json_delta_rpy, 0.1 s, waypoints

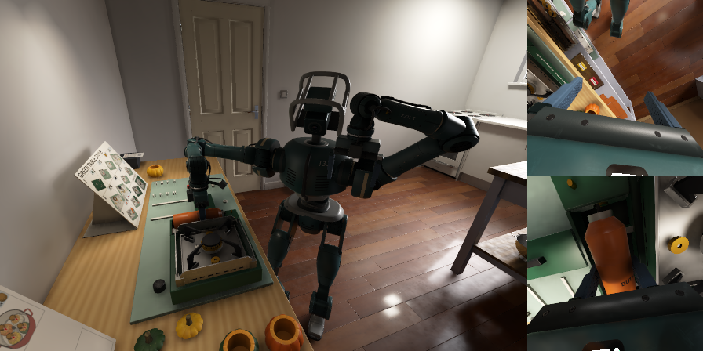R 404 -318 99, 1 0 -100, 72 70 1, 55. L 309 171 327, 0 0 -100, 0 100 0, 110. Base. Camera 991 194 618, -83 -37 -42, -42 91 2

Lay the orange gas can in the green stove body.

{"right": {"position": {"x": 0.0, "y": 0.0, "z": -10.0}, "rotation": {"roll": 0.5, "pitch": 1.0, "yaw": -0.5}, "grip": 0.41}, "left": {"position": {"x": -0.1, "y": -0.1, "z": -0.1}}, "base": {"forward": 0.0, "left": -0.3, "turn_left": 0.0}}
